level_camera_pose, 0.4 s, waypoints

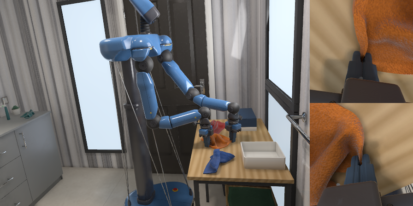R 268 696 1487, 5 100 5, -65 7 -76, 4. L 440 694 1517, -3 100 6, -52 -7 85, 5. Base. Camera 712, -3 25 97, 99 11 0
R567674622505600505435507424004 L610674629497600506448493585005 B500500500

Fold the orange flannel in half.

R567672622506600504437507422004 L610673630499600504448496585004
